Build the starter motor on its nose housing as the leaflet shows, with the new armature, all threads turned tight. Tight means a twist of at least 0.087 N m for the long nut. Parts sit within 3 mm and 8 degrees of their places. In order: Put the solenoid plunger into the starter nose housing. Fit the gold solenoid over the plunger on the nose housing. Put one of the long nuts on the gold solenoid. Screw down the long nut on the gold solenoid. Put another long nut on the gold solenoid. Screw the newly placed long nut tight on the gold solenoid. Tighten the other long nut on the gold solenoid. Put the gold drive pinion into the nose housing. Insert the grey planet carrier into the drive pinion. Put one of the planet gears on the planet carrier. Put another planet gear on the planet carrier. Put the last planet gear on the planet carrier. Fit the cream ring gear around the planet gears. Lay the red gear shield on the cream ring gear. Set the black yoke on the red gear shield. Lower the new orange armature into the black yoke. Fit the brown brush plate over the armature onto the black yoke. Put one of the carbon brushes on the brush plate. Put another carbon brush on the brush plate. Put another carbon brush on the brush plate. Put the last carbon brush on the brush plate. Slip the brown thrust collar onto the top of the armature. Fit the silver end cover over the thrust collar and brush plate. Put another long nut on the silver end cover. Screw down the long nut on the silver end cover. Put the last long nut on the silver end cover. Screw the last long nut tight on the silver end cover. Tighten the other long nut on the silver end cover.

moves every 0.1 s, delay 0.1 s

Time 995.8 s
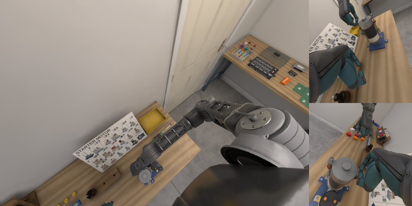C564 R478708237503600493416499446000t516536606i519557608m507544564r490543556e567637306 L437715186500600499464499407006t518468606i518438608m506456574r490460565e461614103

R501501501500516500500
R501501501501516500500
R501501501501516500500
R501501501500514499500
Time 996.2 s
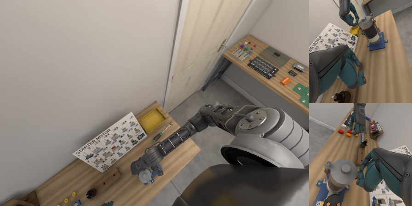C564 R478708238501600493406499465000t516536606i519556608m507544564r490543556e574641298 L437715186500600499464499407006t518468606i518438608m506456574r490460565e461614103

R501501501500509499500
hold
R501501501501501500500
hold
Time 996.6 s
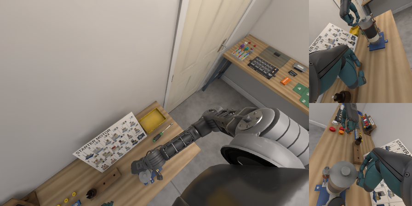C564 R478708238501600492403499476000t516536606i519556608m507544564r490543556e576642295 L437715186500600499464499407006t518468606i518438608m506456574r490460565e461614103

hold
R501501501500506499500
R501500501500512499500
R501500501500515500500
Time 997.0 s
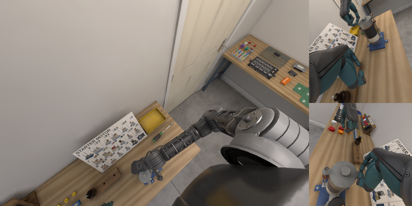C564 R478708238501600492402499481000t516536606i519557608m507544564r490543556e578643292 L437715186500600499464499407006t518468606i518438608m506456574r490460565e461614103

R501500501500514500500
R501500501500509500500t506523484m500501499r500501500
hold
hold
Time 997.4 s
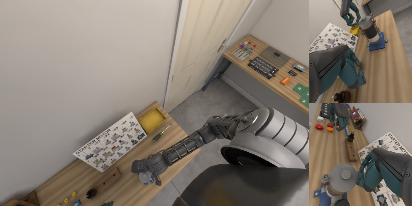C564 R478708238499600492400499496000t516536606i519556608m507545563r490543556e581644287 L437715186500600499464499407006t518468606i518438608m506456574r490460565e461614103

R501500500500506499500e502501494
R501500500500512499500
R501500500500514500500
R502500500500514500500
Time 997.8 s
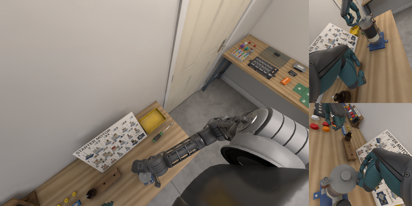C564 R478708238499600492400499507000t517536606i519556608m507545563r490543556e583645282 L437715186500600499464499407006t518468606i518438608m506456574r490460565e461614103

R501500500500509500500
hold
hold
hold
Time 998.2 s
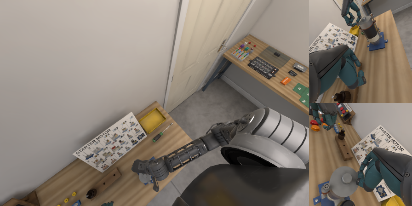C564 R478708238498600492401499517000t517536606i519556608m507545563r490543556e584646278 L437715186500600499464499407006t518468606i518438608m506456574r490460565e461614103

Rt503512493i502487492
Rt500499500i500499500
Rt500498500i500502500
Rt500495501i499504500
Ri499504499
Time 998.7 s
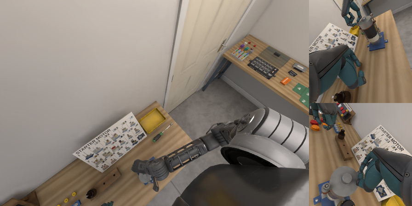C564 R478708238498600492401499517003t517534607i519559609m507545563r490543556e584646278 L437715186500600499464499407006t518468606i518438608m506456574r490460565e461614103

R500500500t500498500i500503500
Ri500502500m500499504r500498504
Rt501500499m500498507r500497506
Rm500498507r500497507
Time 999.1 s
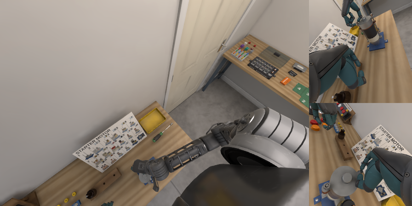C564 R478708238498600492401499517006t517532607i519562608m507544567r490541560e584646278 L437715186500600499464499407006t518468606i518438608m506456574r490460565e461614103

Rm500500506r500499505
Rm500500504r500500504
Rm500500503
Ri499500499
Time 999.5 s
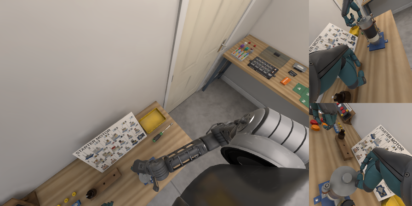C564 R478708238498600492401499517006t517532606i518562608m507543573r490540566e584646278 L437715186500600499464499407006t518468606i518438608m506456574r490460565e461614103

R500500500500497500500
R500500500500489500500
R499500501500484500500
R499500501500482500500
R500500500500482500500
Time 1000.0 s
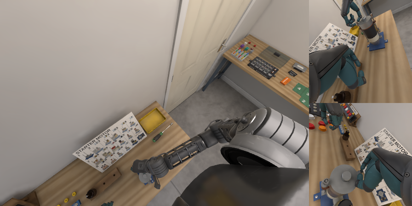C564 R478708238499600492400499501006t518532606i518562607m507543574r490540566e581645286 L437715186500600499464499407006t518468606i518438608m506456574r490460565e461614103

R500500500500481500500
R499500500500481500500
R499500500500482499500
R499500499500482499500
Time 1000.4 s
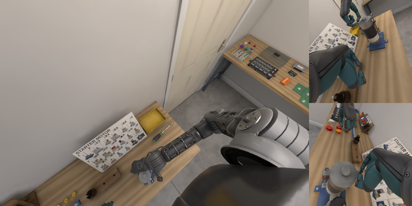C564 R478708238501600493403499474006t518532606i518562607m507543574r490540566e575642297 L437715186500600499464499407006t518468606i518438608m506456574r490460565e461614103

R500500500500482500500
R500500500499482500500
R500500500499482500500e476488523
R499500500500482500500
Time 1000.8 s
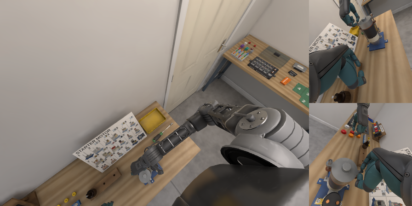C564 R478708238503600493414499450006t518532606i518562607m507543574r490540566e567637306 L438716186500600499464499407006t518468606i518438608m506456574r490460565e462614103

R499500500500482500500
R499500499500482499500
R499500499500482499500
R499499499499482500500
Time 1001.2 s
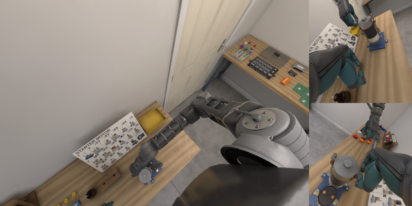C564 R478708237505600495430500429006t518532606i518562607m507543574r490540566e556632313 L437715186500600499464499407006t518468606i518438608m506456574r490460565e461613103

R500500500499482500500
R500500500500481500500
R500500499500481500500
R500500499500486500500
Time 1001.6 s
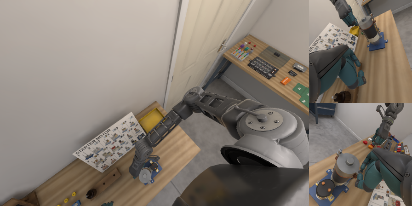C564 R478708237505600496451499413006t518532606i518562607m507543574r490540566e547628316 L437715186500600499464499407006t518468606i518438608m506456574r490460565e461614103

R500499500500493500500
R500500500
hold
hold
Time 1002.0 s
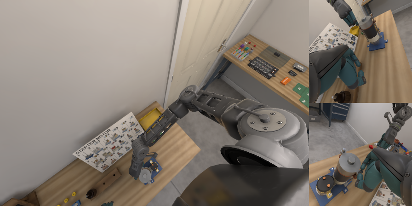C564 R478708237506600497460499408006t518532606i518562607m507543574r490540566e545627316 L437715186500600499464499407006t518468606i518438608m506456574r490460565e461614103

Rt500505500i501495500
hold
Ri501495500
Rt500497500i500495500
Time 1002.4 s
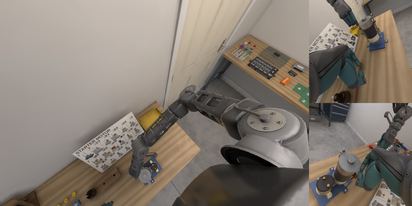C564 R478708237506600497460499409000t518535606i519558608m507543574r490540566e545627316 L437715186500600499464499407006t518468606i518438608m506456574r490460565e461614103

Rt501506496i501493496m500500499r500500499
Rt502516490i503485489m500500497r500500497
Rt503523485i505481484m500500497
Rm500500497r500500497
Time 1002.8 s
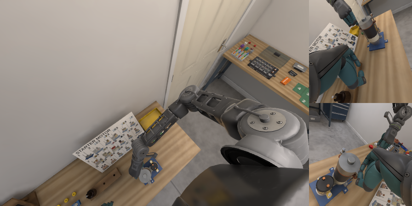C564 R477708237506600497460499409000t518536606i519557608m507543571r490540563e545627316 L437715186500600499464499407006t518468606i518438608m506456574r490460565e461614103

R501500500t503523485i505478484m500500497r500500497
Rm500500497
Ri505478483m500500497r500500497
hold
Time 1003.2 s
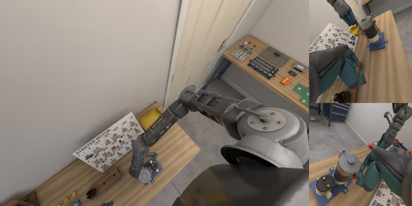C564 R478708237506600497460499409000t518536606i519557608m507543567r490540560e545627316 L437715186500600499464499407006t518468606i518438608m506456574r490460565e461614103

Rm500500497r500501497
R501501500500504499500
R501501500500510499500
R501501500500515500500m500501498r500501499
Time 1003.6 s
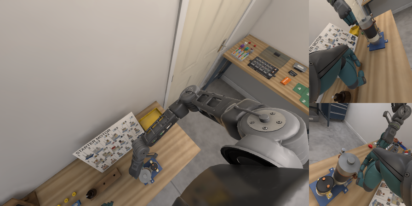C564 R478708237506600496454499411000t517536606i519557608m507543565r490541557e547628316 L437715186500600499464499407006t518468606i518438608m506456574r490460565e461614103

R501501501500517500500
R501501501500518500500
R501501501500518500500
R501501501501514500500
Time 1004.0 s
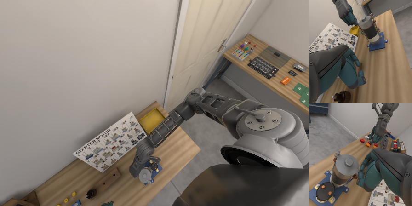C564 R478708237505600494433499425000t516537606i519557608m507544563r490542556e555631314 L437715186500600499464499407006t518468606i518438608m506456574r490460565e461614103

R501501501501507499500
hold
R501501501500501500500
hold
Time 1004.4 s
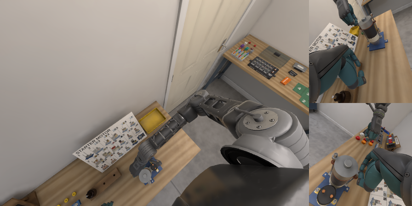C564 R478708237505600494429499430000t516537606i519557608m507544563r490542556e558632312 L437715186500600499464499407006t518468606i518438608m506456574r490460565e461614103

hold
R501501501500506499500
R501501501500512499500
R501501501501514500500
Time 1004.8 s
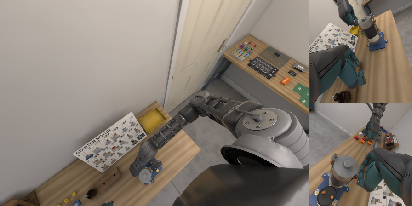C564 R478708237505600493423499436000t516537606i519557608m507544563r490542556e561634311 L437715186500600499464499407006t518468606i518438608m506456574r490460565e461614103

R501501501501514500500
hold
R501501501500504500500
hold
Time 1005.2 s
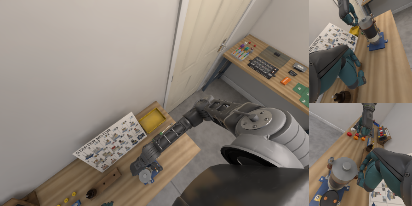C564 R478708237503600493416499446000t515537606i519557608m507544563r490542556e565636307 L437715186500600499464499407006t518468606i518438608m506456574r490460565e461613103

hold
R501501501501506499500
R501501501501512499500
R501501501500515500500
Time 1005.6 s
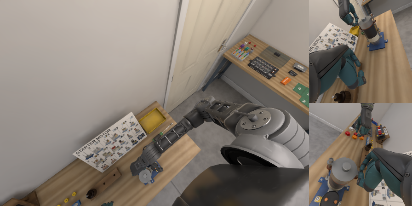C564 R478708237503600493412500453000t515537606i519557608m507544563r490542556e568638305 L437715186500600499464499407006t518468606i518438608m506456574r490460565e461614103

R501501501500514500500e514507487
R501501501500509500500t507523484i505477481m500501500r500501499
hold
hold
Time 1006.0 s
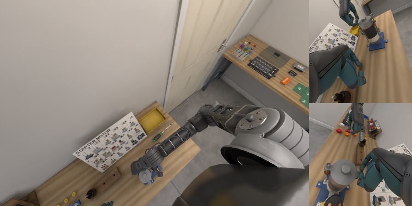C564 R478708238502600492407499464000t515536606i519557609m507545563r490543555e572640301 L437715186500600499464499407006t518468606i518438608m506456574r490460565e461613103

Rt506518489i503482487
Rt502506497i501493496
Rt500499500i500501500
Rt499497500i499503500
Rt500494501i500505500
Rt500496500
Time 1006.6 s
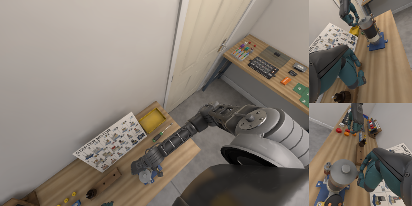C564 R478708238502600493406500465003t514535606i519560609m507545563r490543555e572640301 L437715186500600499464499407006t518468606i518438608m506456574r490460565e461613103

Ri500502500
Rt501500500m500499505r500498505
Rt502500500m500498507r500497506
Ri499500499m500498508r500498508
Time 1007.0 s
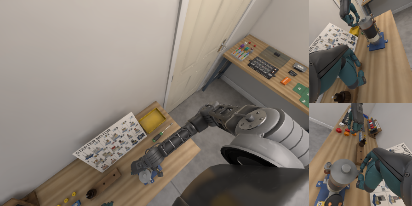C564 R478708238502600493406500465007t515532606i519562608m507544566r490542558e572640301 L437715186500600499464499407006t518468606i518438608m506456574r490460565e461613103

Rt502500500m500500506
Rr500500504
hold
R500499500m499500501
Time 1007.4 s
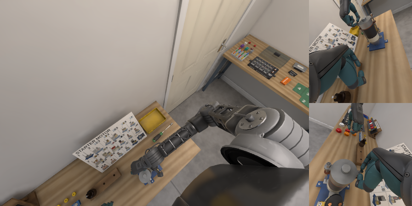C564 R478708238502600493406500465006t517532606i518562608m507544573r490540565e572640301 L437715186500600499464499407006t518468606i518438608m506456574r490460565e461613103

R501491501
R503482504t499494500i499506500
R509477512t499488501i498512500
R517477519
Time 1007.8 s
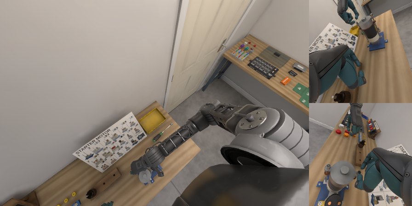C564 R480702240502600493406499465016t517526607i517569608m506544574r490540566e574638304 L437715186500600499464499407006t518468606i518438608m506456574r490460565e461613103

R522479524i499506500
R522482525t500498499
R519485523
R516488519
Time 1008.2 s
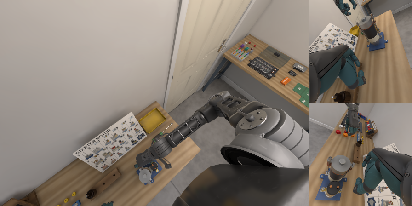C564 R489694249502600493406499465024t517520606i516574608m506544574r490540566e583629313 L437715186500600499464499407006t518468606i518438608m506456574r490460565e461613103

R513490515
R511492512
hold
R502499502
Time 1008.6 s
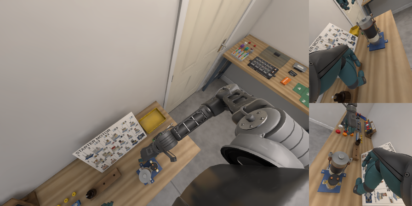C564 R493691254502600493406499465024t517520606i516574608m506544574r490540566e588624316 L438715186500600499464499407006t518468606i518438608m506456574r490460565e461613103

hold
hold
hold
hold
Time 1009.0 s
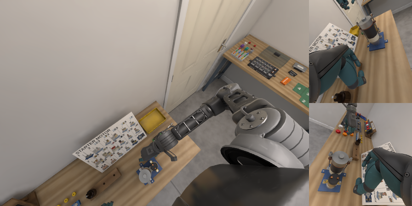C564 R493691254502600493406499465024t517520606i516574608m506544574r490540566e588624316 L437715186500600499464499407006t518468606i518438608m506456574r490460565e461613103

hold
hold
hold
hold
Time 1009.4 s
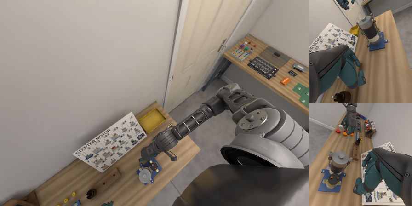C564 R493691254502600493406499465024t517520606i516574608m506544574r490540566e588624316 L437715186500600499464499407006t518468606i518438608m506456574r490460565e461613103

hold
hold
hold
hold
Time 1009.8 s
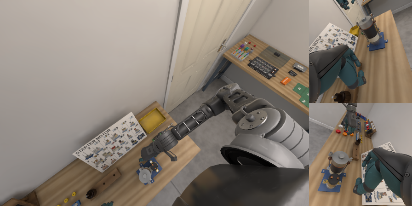C564 R493691254502600493406499465024t517520606i516574608m506544574r490540566e588624316 L437715186500600499464499407006t518468606i518438608m506456574r490460565e461613103

done
